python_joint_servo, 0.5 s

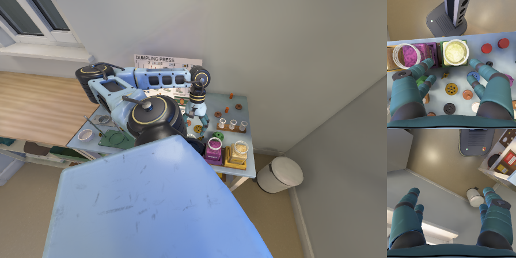R joints 0 110 30 116 -57 105 126, 342 -335 413, 0 0 -100, 0 100 0, 112, tips 19 -66 131, 19 66 131, -19 66 131, -19 -66 131. L joints 99 125 -108 135 -83 94 156, 200 385 166, -19 -27 -94, -82 58 0, 64, tips 19 40 131, 19 -40 131, -19 -39 131, -19 40 131. Torso joints 761. Base. Head 69 54. Camera 77 69 632, 21 55 -81, 93 -36 0
right.servo_j([0.003, 1.927, 0.523, 2.033, -1.001, 1.838, 2.207])
right.gripper.move(0.112)
right.move_thumb(0.019, -0.066, 0.131)
right.move_index(0.019, 0.066, 0.131)
right.move_middle(-0.019, 0.066, 0.131)
right.move_ring(-0.019, -0.066, 0.131)
left.servo_j([1.722, 2.178, -1.879, 2.355, -1.453, 1.642, 2.724])
left.gripper.move(0.064)
left.move_thumb(0.019, 0.040, 0.131)
left.move_index(0.019, -0.040, 0.131)
left.move_middle(-0.019, -0.039, 0.131)
left.move_ring(-0.019, 0.040, 0.131)
torso.move(0.761)
base.move(0.000, 0.000, 0.000)
head.move(1.206, 0.942)

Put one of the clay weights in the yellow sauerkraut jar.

left.servo_j([1.752, 1.888, -1.947, 2.056, -1.467, 1.634, 2.426])
left.gripper.move(0.049)
left.move_thumb(0.019, 0.034, 0.131)
left.move_index(0.019, -0.034, 0.131)
left.move_middle(-0.019, -0.033, 0.131)
left.move_ring(-0.019, 0.035, 0.131)
base.move(0.000, 0.000, -0.001)
